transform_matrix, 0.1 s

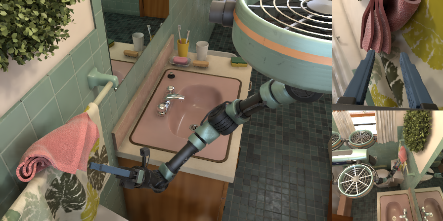R 559 236 1106, 53 48 70, 85 -28 -45, 40. Camera 218 701 1781, 22 -72 -65, -96 -29 -1
matrix: 0.023 0.848 0.530 0.559 -0.832 -0.277 0.480 0.236 0.554 -0.452 0.699 1.106; gripper: 0.040

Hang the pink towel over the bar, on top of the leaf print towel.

matrix: 0.018 0.863 0.505 0.563 -0.820 -0.277 0.501 0.234 0.572 -0.423 0.702 1.107
